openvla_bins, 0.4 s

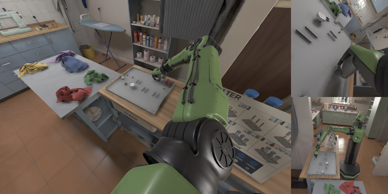R 100 -150 851, 15 49 86, -83 -41 37, 6, tips 15 31 124, 16 60 125, 7 44 69, -10 41 60. Base. Head -49 48. Camera 563, 0 -66 -75

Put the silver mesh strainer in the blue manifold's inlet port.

125 117 112 124 98 94 0 128 128 128 128 128 128 128 128 126 128 129 125 128 128 128 128 128
